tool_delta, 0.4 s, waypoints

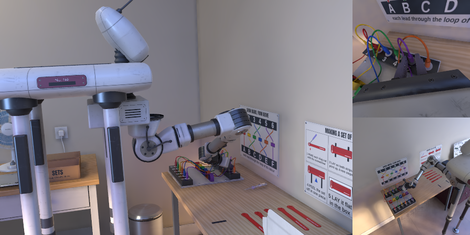R 252 551 1775, 60 50 63, 72 1 -69, 21. Base. Camera 608, -1 16 99, 100 5 0

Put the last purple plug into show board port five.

R514500458497490501500 B500500500
